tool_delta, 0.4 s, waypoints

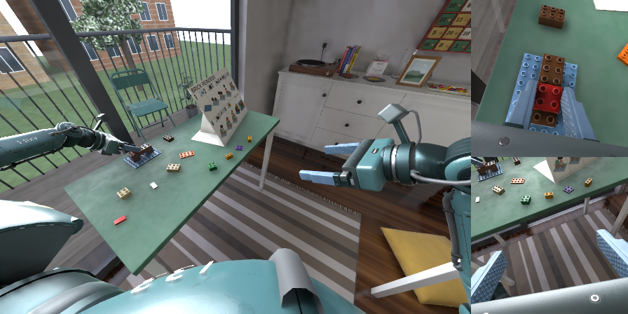R 199 256 272, -54 56 63, 73 -5 68, 110. L -437 419 530, 40 71 58, 83 0 -56, 31. Base. Camera 484, 0 67 75, 100 0 0

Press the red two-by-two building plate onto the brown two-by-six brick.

R500500501500500500500 L491501509499497500469 B500500500
